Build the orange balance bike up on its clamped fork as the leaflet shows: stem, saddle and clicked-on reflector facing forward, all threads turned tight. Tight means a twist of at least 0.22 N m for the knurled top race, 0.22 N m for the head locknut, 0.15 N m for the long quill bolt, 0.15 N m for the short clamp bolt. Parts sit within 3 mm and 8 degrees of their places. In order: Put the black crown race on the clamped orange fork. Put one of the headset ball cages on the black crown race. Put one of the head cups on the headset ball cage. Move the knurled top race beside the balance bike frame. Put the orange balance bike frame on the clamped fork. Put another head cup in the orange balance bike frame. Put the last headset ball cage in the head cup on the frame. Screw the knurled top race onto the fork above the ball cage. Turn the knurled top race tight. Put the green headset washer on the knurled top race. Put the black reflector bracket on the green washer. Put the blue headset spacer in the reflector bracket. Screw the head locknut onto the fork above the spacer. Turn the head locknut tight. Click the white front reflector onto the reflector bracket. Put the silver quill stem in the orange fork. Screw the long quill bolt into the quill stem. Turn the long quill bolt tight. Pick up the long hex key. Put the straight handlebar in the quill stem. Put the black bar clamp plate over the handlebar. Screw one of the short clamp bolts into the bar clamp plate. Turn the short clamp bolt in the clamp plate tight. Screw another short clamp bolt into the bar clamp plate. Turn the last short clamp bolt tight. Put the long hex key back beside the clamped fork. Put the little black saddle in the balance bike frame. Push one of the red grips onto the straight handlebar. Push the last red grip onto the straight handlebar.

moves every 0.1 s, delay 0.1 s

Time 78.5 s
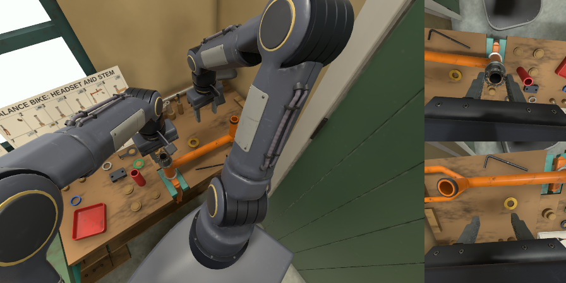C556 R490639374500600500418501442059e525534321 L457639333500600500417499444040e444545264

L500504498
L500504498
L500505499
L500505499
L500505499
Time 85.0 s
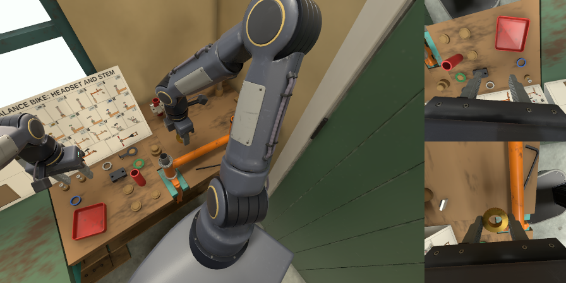C556 R468647356500600501559501419046e521538331 L398639315500600500404500472052e413542248

R485472468500463500500
R485478468500462500500
R486480469499462500500
R486483470499463500500
R487487472500465500500
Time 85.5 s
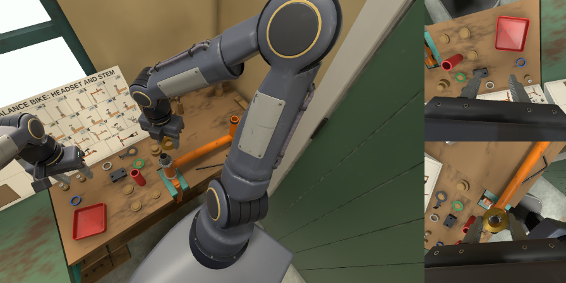C556 R460633340500600500597500477046e524533320 L398639315500600500404500472052e413542248

R492500481500476500500
R496512489500488500500
R498511496
hold
R501499499500500500500
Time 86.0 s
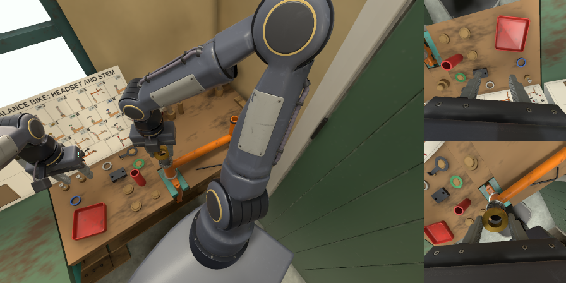C556 R457635333500600500600500507046e522534323 L398639315500600500404500472052e413542248

hold
hold
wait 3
R501500499
hold
hold
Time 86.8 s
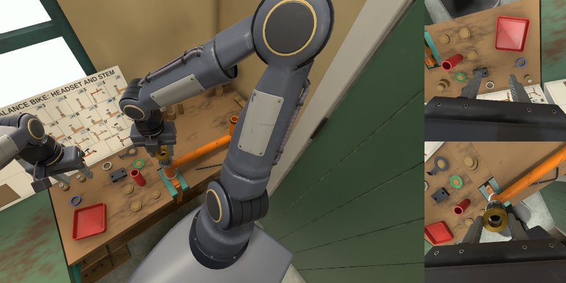C556 R457635333500600500600500507046e522534323 L398639315500600500404500472052e413542248

hold
R500500499
R500502499e500503506
R501504499e500503507
R501505500
R500504499
R500504498
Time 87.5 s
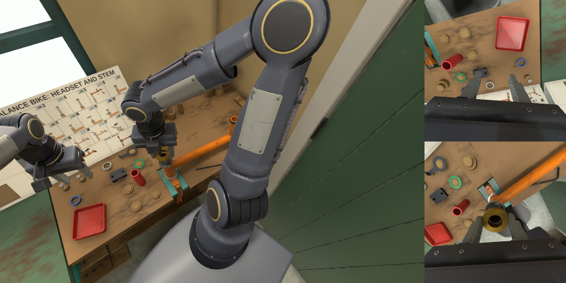C556 R457637333500600500600500507046e522535325 L398639315500600500404500472052e413542248

R500505499
R500505499
R500505499
R500504500
R500504500
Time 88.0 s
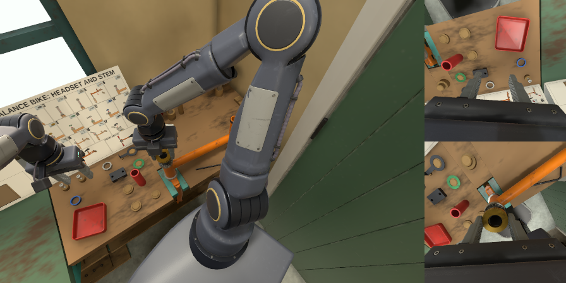C556 R457640333500600500600500507046e521536328 L398639315500600500404500472052e413542248

R500505500
R500505499
R500504499
R500504500
R500505500
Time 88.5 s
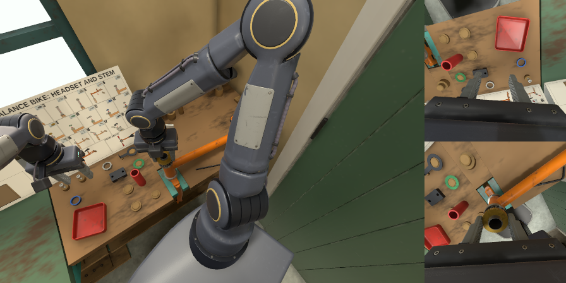C556 R457643333500600500600500507046e520537330 L398639315500600500404500472052e413542248

R500505499
R500504499
R500503499
hold
R500499499
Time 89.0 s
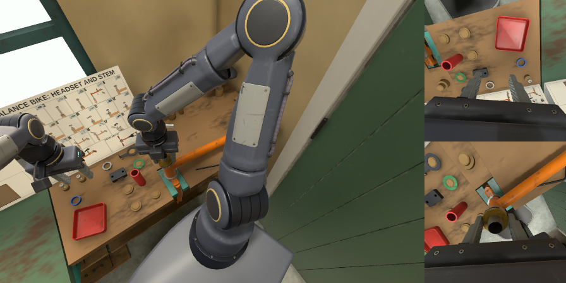C556 R457646333500600500600500507046e518538332 L398639315500600500404500472052e413542248

hold
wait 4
R500499499500521501500
R500499499500542501500
R500499499500550500500
R500499499500550501500
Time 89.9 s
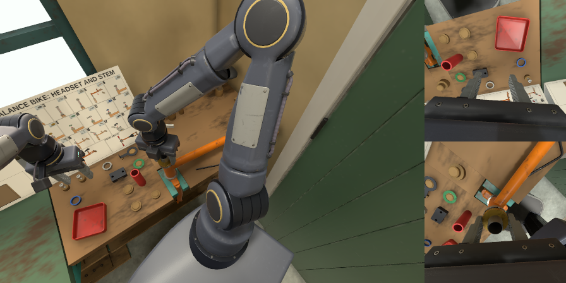C556 R457646333500600500595500468046e518537331 L398639315500600500404500472052e413542248

R500499499500550501500
R500499499500551501500
R499499499500550501500
R499499500500551501500
R499499500500550501500
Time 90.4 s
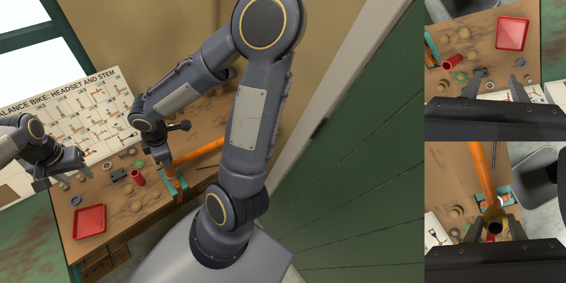C556 R457646333500600500538500408046e516536328 L398639315500600500404500472052e413542248

R499499500500550500500
R499499500500550500500
R499499500500551500500
R499499500500550500500
R500499500500551501500
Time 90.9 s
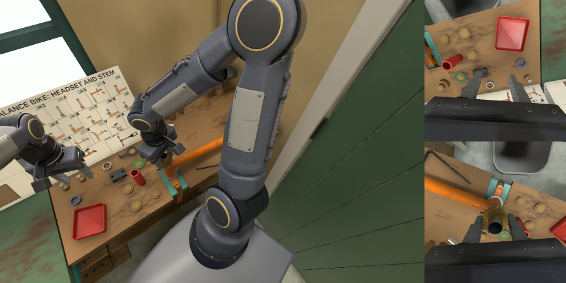C556 R457646333500600500440500420046e515534326 L398639315500600500404500472052e413542248

R500499500500551501500
R500499500500551501500
R500499500500551500500
R500499500500551500500
R500499500500551501500e499501500
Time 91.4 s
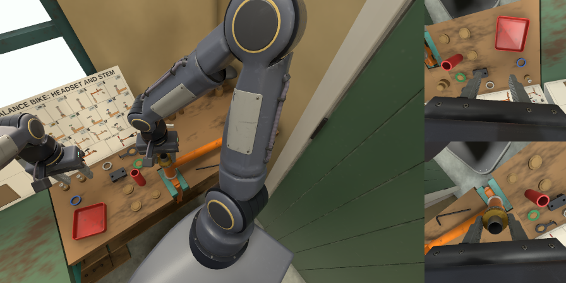C556 R457646333500600500400500501046e514533324 L398639315500600500404500472052e413542248

R500499500500551501500
R500499500500550501500
R500499500500551500500
R500499500500551500500
R500499500500547500510
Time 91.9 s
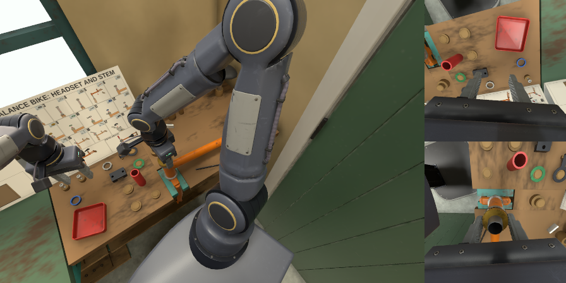C556 R457646333500600500443500582046e513533323 L398639315500600500404500472052e413542248

R500499500500529500509
R500499500500511500500
hold
R501500499500496500500
R501499498500477500500
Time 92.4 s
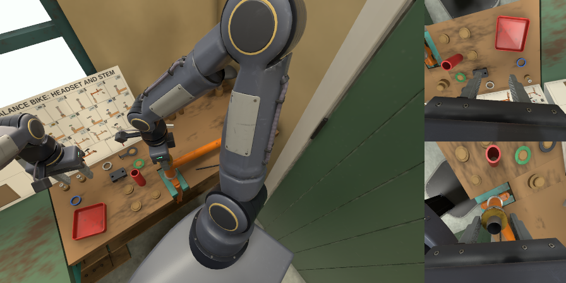C556 R457646333500600500476500597055e513532322 L398639315500600500404500472052e413542248

R500498498500457500500
R500498499500447500500
R500499499500446500500
R501500499500445500500
R501500499501446500500
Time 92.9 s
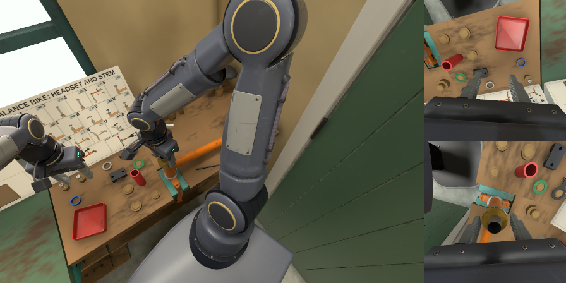C556 R457645333500600500412500548055e514533323 L398639315500600500404500472052e413542248

R500499499501447500500
R500499499500446500500
R501500499500446499500
R501500499500446500500e503504507
R500499499500447500500
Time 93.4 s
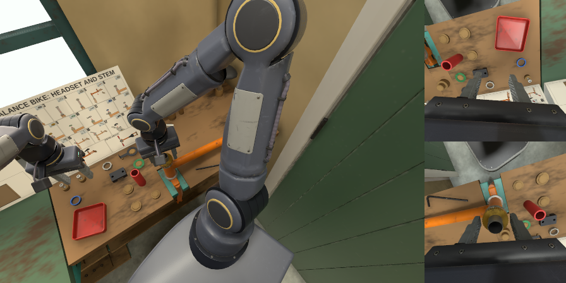C556 R457646333500600500408500460055e514534325 L398639315500600500404500472052e413542248

R500499499500446500500
R500499499500446500500
R500499499501447500500
R501499499501447500500
R501500499500446500500
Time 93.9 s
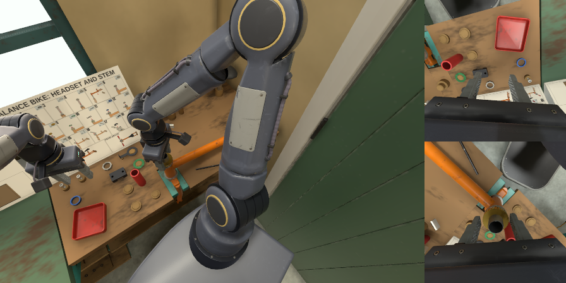C556 R457645333500600500494500400055e516535327 L398639315500600500404500472052e413542248

R501500499500446500500
R500499499500446500500
R500499498500447500500
R500499499500445500500
R501500499501447500500e503505508
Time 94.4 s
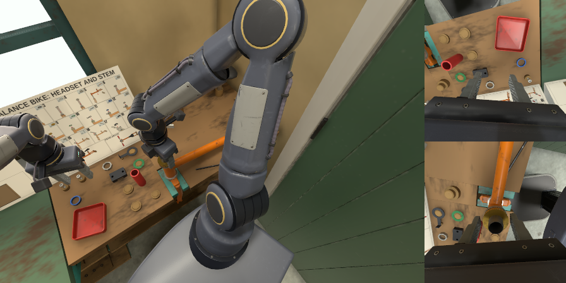C556 R457645333500600499581500442055e517536329 L398639315500600500404500472052e413542248

R500499499501446500500
R501499499500446500500
R500499499500447500500
R500500499500446500500
R500500499500450500481
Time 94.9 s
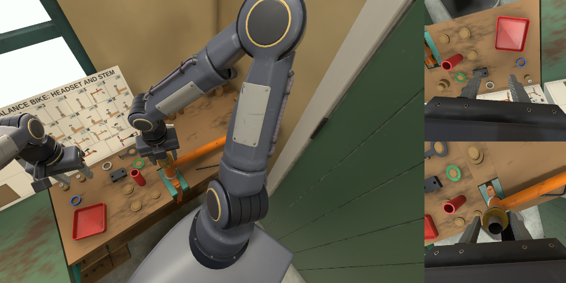C556 R457645333500600500593500538055e519538332 L398639315500600500404500472052e413542248

R501499499500469500500
R501499499500489500500
hold
R501499499500500500500
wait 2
R501499499500522500500
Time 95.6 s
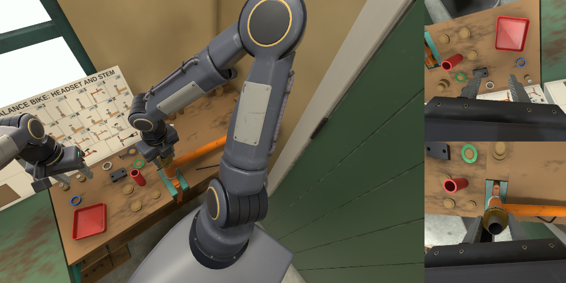C556 R457646333500600500572500570046e520539334 L398639315500600500404500472052e413542248

R501499499500545500500
R500499499500553500500
R500499499500554500500
R500499499500554500500
R500499499500555500500
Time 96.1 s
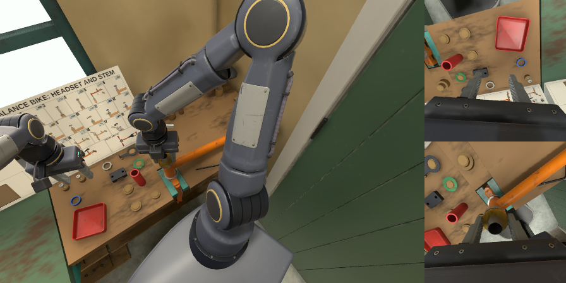C556 R457646333500600500600500494046e518537331 L398639315500600500404500472052e413542248

R500499499500554500500
R500499499500554500500
R499499499500553500500
R499499499500553500500
R499499499500555500500e498500500
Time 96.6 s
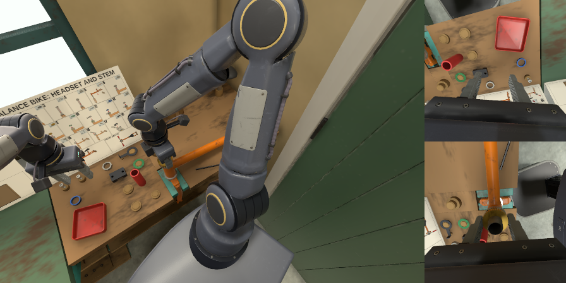C556 R457646333500600500549500413046e516535328 L398639315500600500404500472052e413542248

R499499499500554500500
R499499500500554500500
R499499500500554500500
R499499500500554500500
R499499500500554500500
